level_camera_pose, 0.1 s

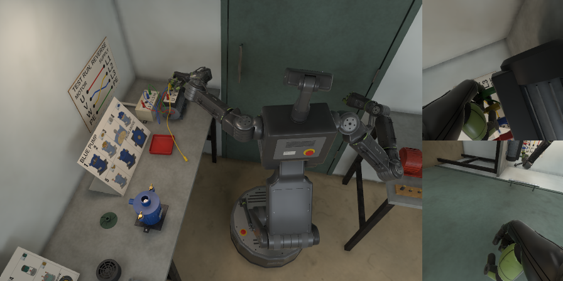R 734 1255 1221, 26 47 84, -95 0 30, 8, tips 17 31 106, 18 64 108, 7 43 74, -10 41 66, -22 39 59. L -274 1247 1330, -74 31 -59, 65 9 -76, 1, tips 16 -37 106, 18 -59 109, 7 -46 64, -11 -44 55, -22 -42 51. Base. Camera 2220, -2 80 61, 100 3 0
R684814555526547584405500530008t500500500i500500500m500500500r500500500l500500500 L431812582426531441565509424001t500500500i500500500m500500500r500500500l500500500 B500500500

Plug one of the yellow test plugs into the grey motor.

R683814555527547584405500530008r500500499 L432815582426530441564506423000t505480487i504520486m500501499
